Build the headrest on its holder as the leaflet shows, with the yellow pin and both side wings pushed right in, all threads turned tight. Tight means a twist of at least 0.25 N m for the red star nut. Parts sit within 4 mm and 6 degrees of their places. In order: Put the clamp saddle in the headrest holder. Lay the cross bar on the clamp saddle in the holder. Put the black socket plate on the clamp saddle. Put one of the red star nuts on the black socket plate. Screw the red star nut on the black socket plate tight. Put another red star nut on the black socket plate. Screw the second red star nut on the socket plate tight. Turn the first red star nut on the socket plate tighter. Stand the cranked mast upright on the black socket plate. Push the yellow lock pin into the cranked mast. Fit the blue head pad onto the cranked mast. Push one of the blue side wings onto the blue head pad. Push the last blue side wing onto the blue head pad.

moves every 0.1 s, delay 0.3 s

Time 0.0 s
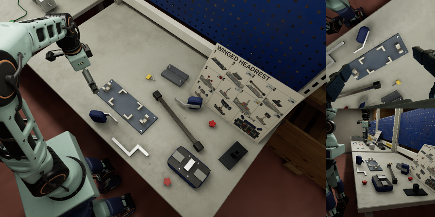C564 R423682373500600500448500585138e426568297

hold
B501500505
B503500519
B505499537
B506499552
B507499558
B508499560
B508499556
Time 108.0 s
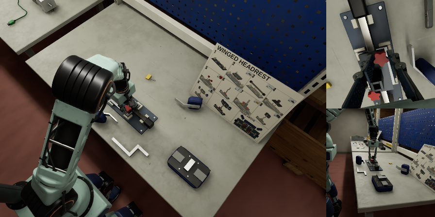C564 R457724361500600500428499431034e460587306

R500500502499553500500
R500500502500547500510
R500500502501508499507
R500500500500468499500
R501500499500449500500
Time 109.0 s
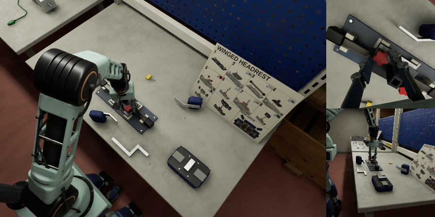C564 R457724362500600500405500469041e457586307

R500500500501446500500
R500500500501453500488
R500500500500494500500
R500501500500533500500
R499500501500550500500
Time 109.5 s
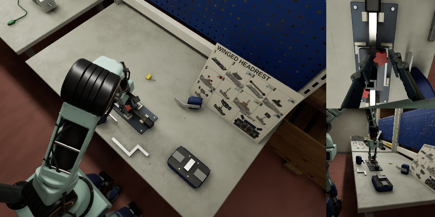C564 R457724362500600500469500405041e465588304

R499500501500555500500
R499500501500554500493
R500500502500554500504
R500500502499554500500
R500500502499554500500
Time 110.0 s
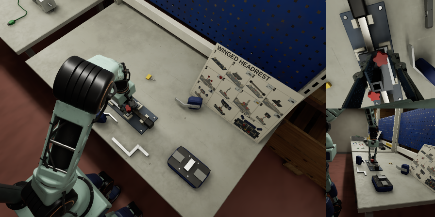C564 R457724361500600500428500430034e460587306

R500500502500554500500
R500500502500551500500
R501500502500532499500
R501500502501511499500
hold
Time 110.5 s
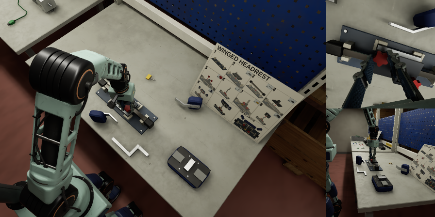C564 R457724361499600499403500525034e450584309

hold
R501500502500477500510
R501500502501455500507
R501500502501446500500
R500500500500446500500
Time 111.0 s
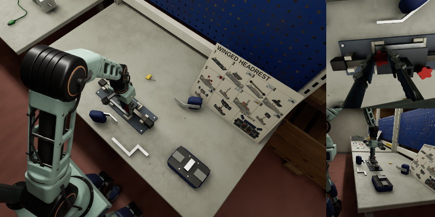C564 R457724361500600499412500547034e449584310

R500500500501445500500
R500500500501446500500
R500500499500447500500
R500500500500448500500
R500500501500447500500e522508493
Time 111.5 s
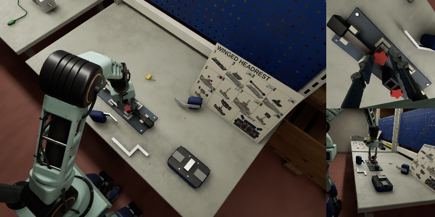C564 R457724362500600500414500449041e458586307

R500500500500454500488
R501500500500493500500
R500501500500533500500
R499500502501551500500
R500500502500555500500
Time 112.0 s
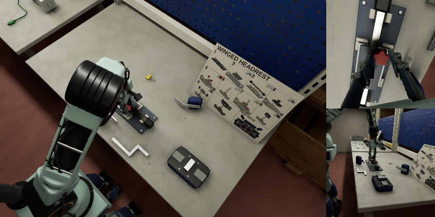C564 R457724362500600500484500401040e467589304

R500500502500556500494
R500500502500556499500
R500500503500556499500
R501500503500554499500
R501500503501541500500
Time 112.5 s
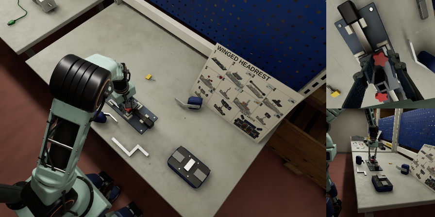C564 R457724361499600499411499454033e457586307

R501500500500488500500
hold
hold
hold
hold
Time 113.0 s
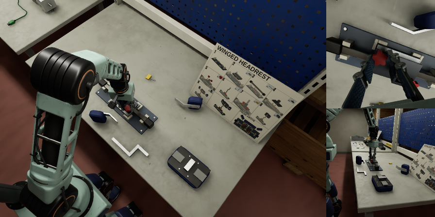C564 R457725361500600499400500492033e453585308

R500500499500505500490
R500500499500510500500
R501500499500513500500
R501500499499513500500
R501500499499511500500
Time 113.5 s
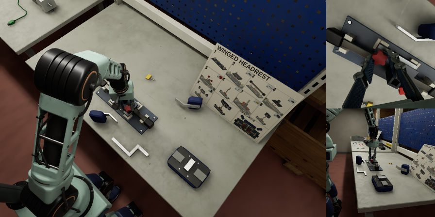C564 R457725361500600499400500493033e453585308

R500500499500508500500
R500500499500507500500
R500500499500506500500
R500500499499506500500
R501500499499506500500
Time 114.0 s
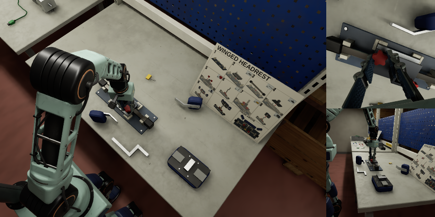C564 R457725361500600499400500509032e451585309

R500500499500507500500
R500500499500507500500
R500500499500506500500
R500500499500507500500
R500500499500507500500
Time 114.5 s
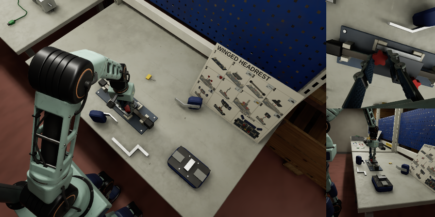C564 R457725361500600499401500517032e451585309

R500500499499506500500
R500500499499506500500
R500500499500507500500
R500500499500507500500
R500500499500507500500
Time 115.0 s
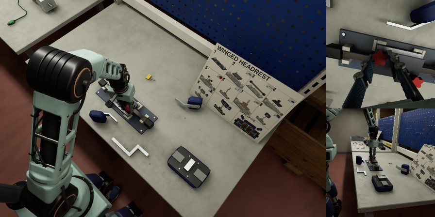C564 R457725361500600499403500524032e450584309

R500500499500507500500
R500500499500507500500
R500500500500500500500
hold
hold
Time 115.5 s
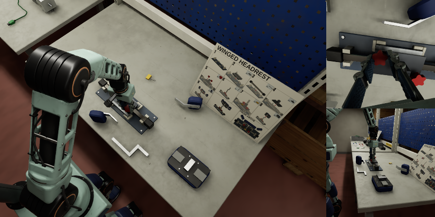C564 R457725361500600499405500532032e449584310

hold
hold
R500500500500499500511
hold
hold
hold
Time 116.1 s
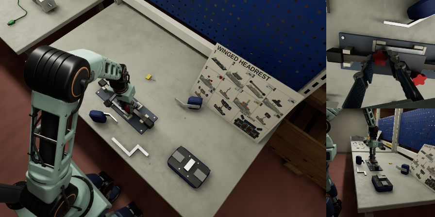C564 R457725361500600500405500533033e449584310

hold
R500497500
R500492500
R500484500
R500476501500499500500
R499473502500496500500
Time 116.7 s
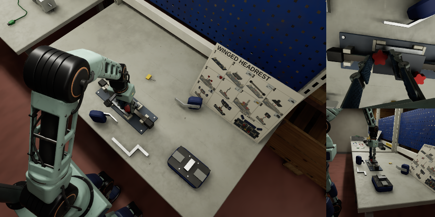C564 R457723361500600500405500532044e449583309

R497475504500491500500
R496481508500484500500
R495490511500477500500
R494497514499472501500
R493501516499469501500
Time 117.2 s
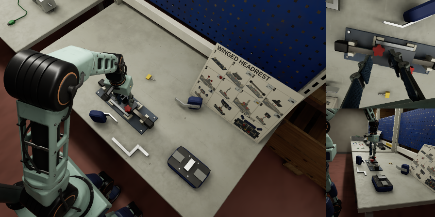C564 R456711363500600500402500522044e447579302

R493502516500468500500
R492502516501466500503
R492502516501467500500
R493503516501467500500
R492502516500467500500
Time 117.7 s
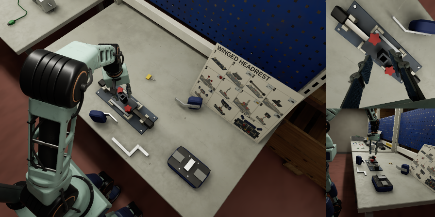C564 R452710372500600499408500460044e451582306

R492502515500468500500
R492502516501467501500
R493502516501468501500
R493502515500469500500
R494502513500474500500
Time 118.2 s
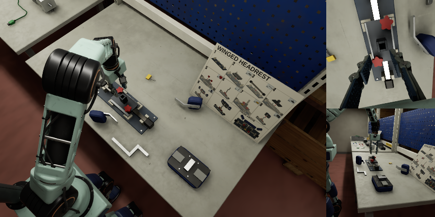C564 R447711380500600500450500413047e456588311

R495502510501480500500
R497501507501486500500
R498501503500492500500
hold
hold
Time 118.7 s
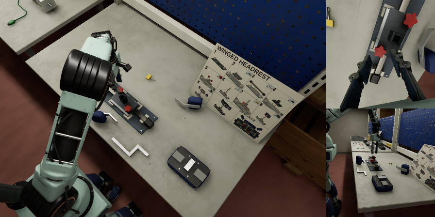C564 R445712386500600500491500400047e458593315

hold
R500503500501500500500
R500508499502500499497
R500515498502501499497
R500519499
R501520500501501499500
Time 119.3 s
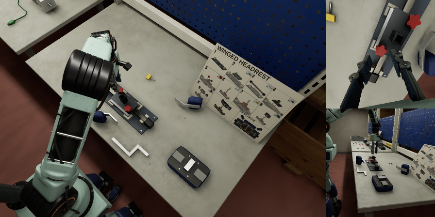C564 R444713387500600500496500400047e459594316

R501518500
R500512500
R500508500
hold
hold
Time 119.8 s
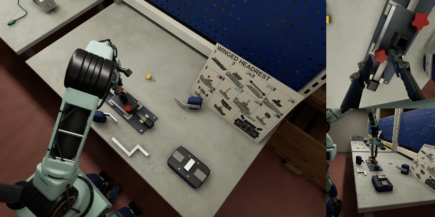C564 R444722387502600502495502400044e459597319

hold
R500500500500522501485
R500500500500545501500
R499500500501554501500
R499500500501553501500
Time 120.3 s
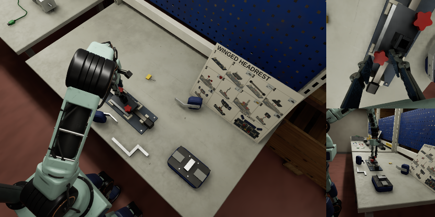C564 R444724387502600502495503400044e459598320

R500500500500554502500
R500500500500554502500
R500500499500554501494
R499500499500553501500
R499500499500554502500
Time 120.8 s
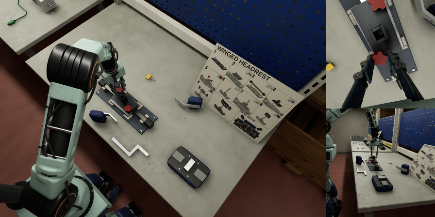C564 R444724387501600502410502456033e447594321

R500500499501546502510
R499500499500508501508e503499499
R499499499500467500500
R502500500500450499500
R501501500500446499500
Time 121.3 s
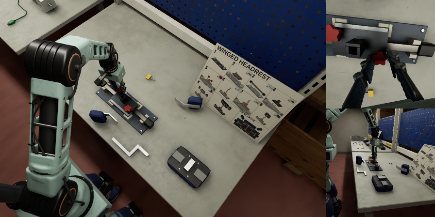C564 R445724387502600502409501541035e439593323

R499500500499446499500
R500500500499446499500
R500500500500446499500
R500500500499446499500
R500500500499447499500
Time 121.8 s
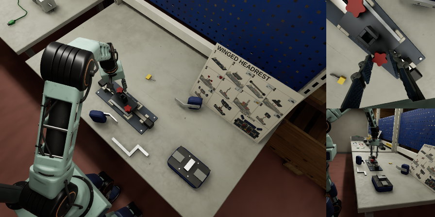C564 R444724386501600502409502459041e448594321

R500500501500454499488
R500500500500491500500
R500500500500533501500
R500500499500551501500
R500500499500554501500
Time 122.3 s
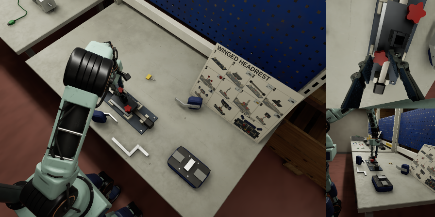C564 R444724387501600502485502401037e458597320

R499500498500554501493
R499500498500554501504
R499500498500554502500
R498501498501555502500
R498501498500555502500
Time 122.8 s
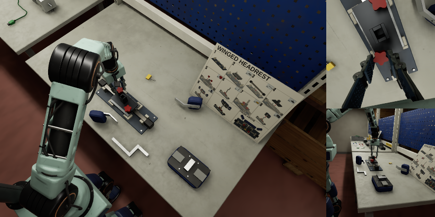C564 R445724387502600503416503446033e450594321

R498500498500546502510
R497500499500508501507
R499499500500468500500
R501500500499449500500
R500500501500446499500
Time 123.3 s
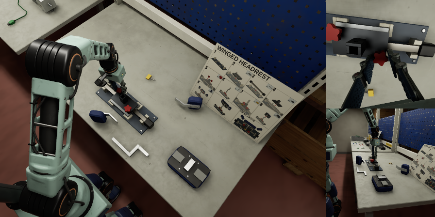C564 R444724386502600502409501542043e440592323

R500500500500446499500
R500500500499446499500
R501500501499448499500e522508497
R500500500500447499500
R500500499500447499500
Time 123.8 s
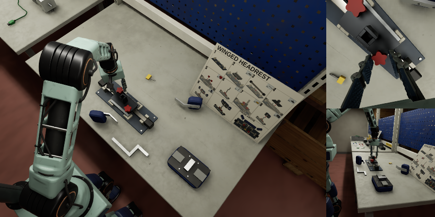C564 R444724386501600503409502458041e448594321

R500500500500453499488
R500501501500491500500
R500501500500532501500
R500501500500551501500
R500501499500555501500
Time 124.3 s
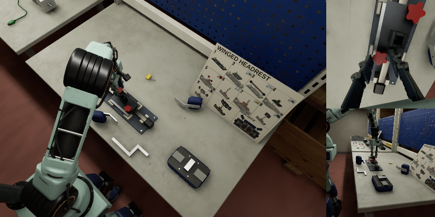C564 R444724387501600503485503401035e458597320

R499501499500554501493
R499501499500553502500
R499501499500539502504
R499501499500526501500
R499501499500519501500
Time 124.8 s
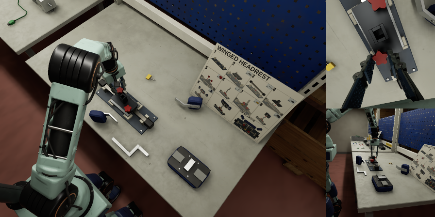C564 R445724387502600503416503447034e450594321

R499501499500519501500
R500500500500495500500
hold
hold
hold
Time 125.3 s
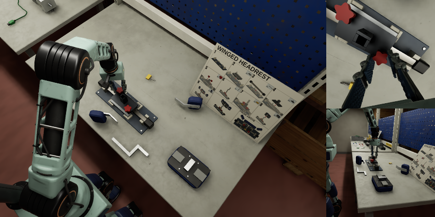C564 R445724387502600503400502496034e444593322

hold
R500500500500505500490
R500500500500511500500
R500500500500514500500
R500500500500514500500
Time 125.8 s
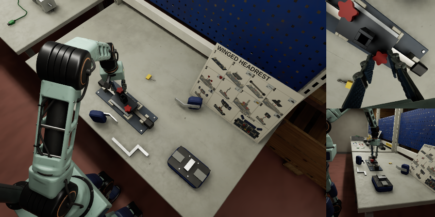C564 R445724387502600503401502488034e445593322

R500500500500514500500
R500500500500514501500
R500500500500514501500
R499500500501514501500
R499500500501515501500
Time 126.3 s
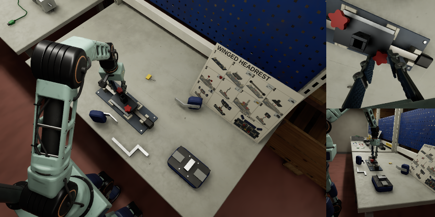C564 R445724387502600503401502510034e443593322

R499500500500514501500
R499500500500514501500
R499500500501514501500
R499500500501509501500
hold
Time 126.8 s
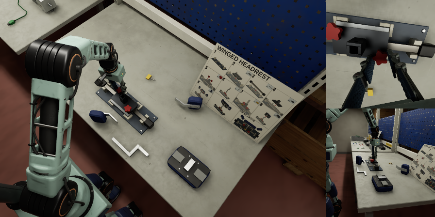C564 R445724387503600502407502537034e440593323

hold
R499500500500501501510
R499500500500501501507
hold
hold
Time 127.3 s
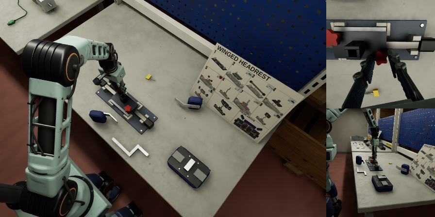C564 R445724387503600502410502544035e439592323

R501500500500490500500
R500500500500473500500
R500500500500462500500
R500500500499458500500
R500500500499457500500
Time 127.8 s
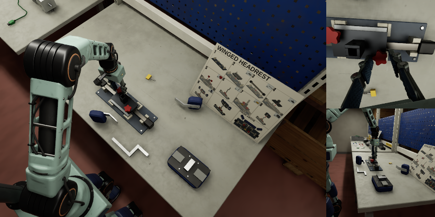C564 R445724387502600503406501534041e440592323

R500500500500458500500
R501500500500468499460
R500500500500485499500
hold
hold
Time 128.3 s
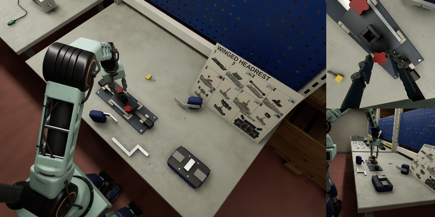C564 R445724387500600503410501457041e448594321

hold
hold
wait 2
R499500500500506501500
R499500500500512501500
R499500500500515501500
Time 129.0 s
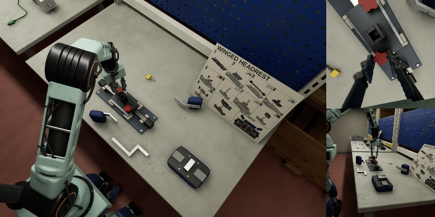C564 R445724387501600503413502451033e449594321

R499500500500514501500
R499500500500511501500
R499500500500508501500
R499500500500507501500
R499500500500506501500
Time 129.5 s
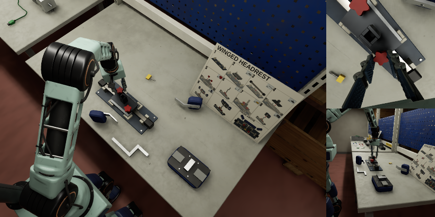C564 R445724387501600502406502467033e447594321

R499500500500506501500
R499500500500506501500
R499500500500506501500
R499500500500506501500
R499500500500507501500
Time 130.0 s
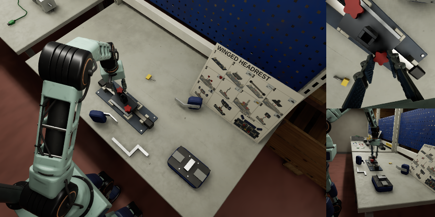C564 R445724387502600502403502476033e446594322

R499500500500506501500
R498500500500506502500
R498500500500507502500
R498500500500510501500
R498500500500513502500
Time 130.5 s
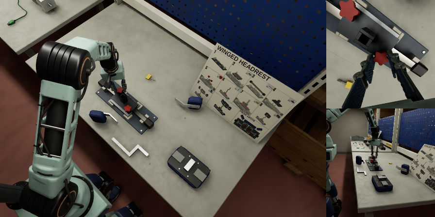C564 R445724387502600502401502485033e445593322

R498500500500515502500
R498500500500515502500
R498500500500512501500
R498500500501508501500
R498500500501507501500
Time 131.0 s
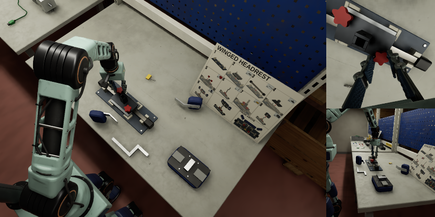C564 R445724387502600502400502505033e443593322

R500500500500500500500
hold
hold
hold
hold
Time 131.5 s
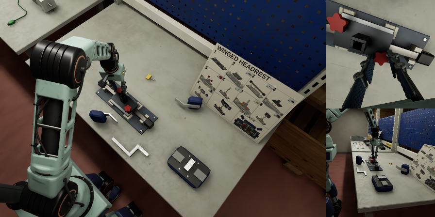C564 R445724387501600502401501513033e443593322

R500500500500499500511
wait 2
R500500500
hold
R500496500
R500491500
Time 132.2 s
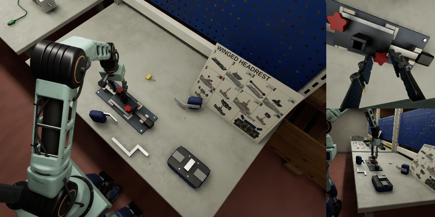C564 R445724387501600502401501512044e443593322

R500482499
R500475499500501500500
R502471497501505502500
R504471496502510504500
R509477492504516507500
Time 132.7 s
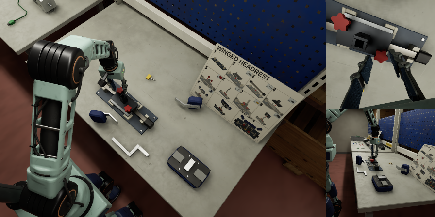C564 R445720387501600502401501512044e442591320

R513484488505522510500
R517493482505526513500
R519499478505529515497
R521504473504529516500
R522508467503529517497
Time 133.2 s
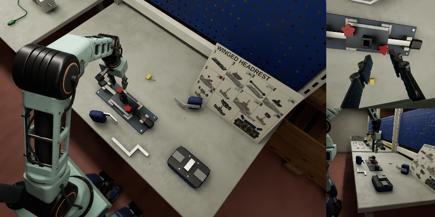C564 R449706383493599509407490536044e445582308

R523512463502528517500
R522515459501528518500
R520517455499527520500
R518518451498526521500
R514518450497525522500
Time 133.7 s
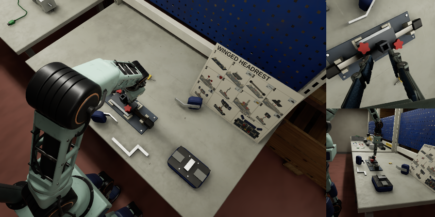C564 R460709366473593526447463576040e459579293

R512518449496524522500
R509519448495522522500
R506518447495521523500
R502516448493520524500
R499515447492520525500
